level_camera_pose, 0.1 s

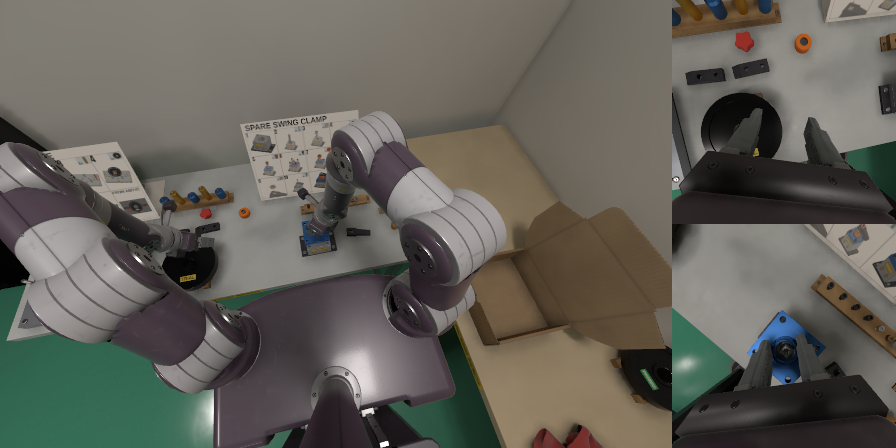R -72 744 374, -32 93 19, 48 -1 88, 35. L -422 720 313, 6 92 38, 99 0 -15, 60. Base. Camera 885, 0 89 46, 100 0 0
R482686344468593519548499588035 L394680328506592538599500485060 B500500500

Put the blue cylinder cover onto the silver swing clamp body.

R482692344468593519548499588001 L395680329
